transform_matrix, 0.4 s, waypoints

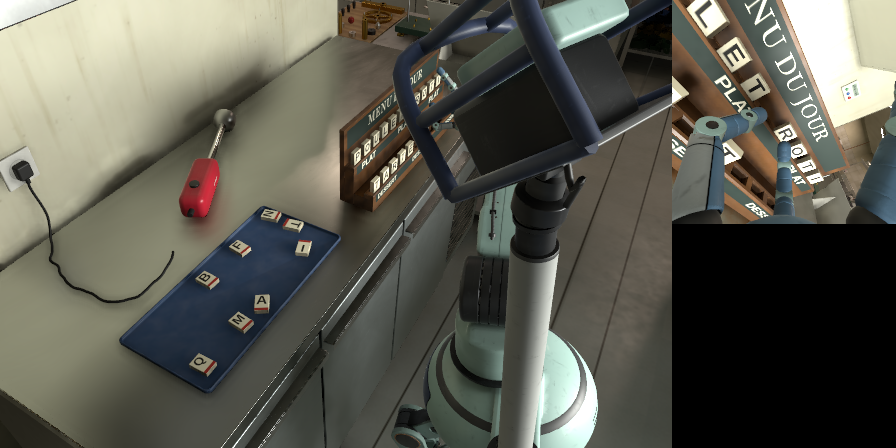R 208 -734 162, 97 -24 0, -21 -83 52, 101, tips 0 -31 147, 98 57 126, -28 16 146. Base. Camera 42 706 971, 23 -71 -66, -96 -29 -1
matrix: 0.123 -0.208 0.970 0.208 0.510 -0.826 -0.242 -0.734 0.852 0.524 0.004 0.162; gripper: 0.101; thumb: 0.000 -0.031 0.147; index: 0.098 0.057 0.126; middle: -0.028 0.016 0.146
base: 0.000 0.000 0.000

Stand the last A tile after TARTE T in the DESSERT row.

matrix: 0.123 -0.208 0.970 0.208 0.509 -0.826 -0.242 -0.735 0.852 0.524 0.004 0.162; index: 0.097 0.056 0.126
base: -0.005 -0.018 0.000
